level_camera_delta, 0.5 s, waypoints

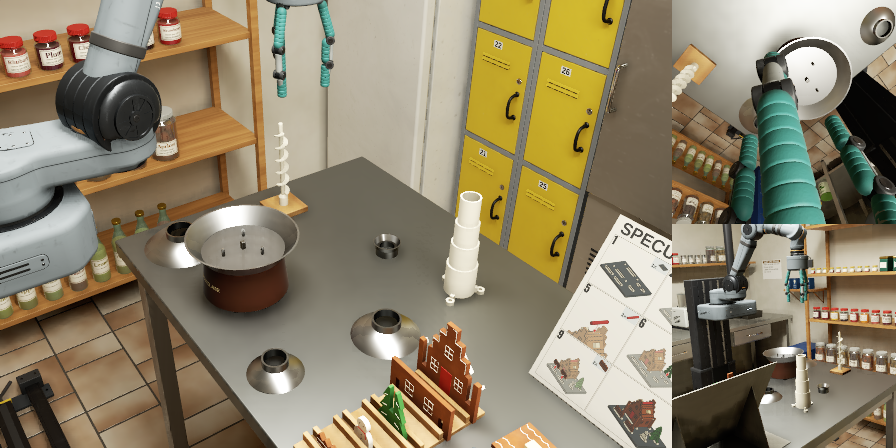R -64 470 1136, -1 100 -1, 56 -1 -83, 82. Base. Camera 1748, 0 56 83, 100 -1 0

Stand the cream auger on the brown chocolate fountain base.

R479553610502499499481 B500499500
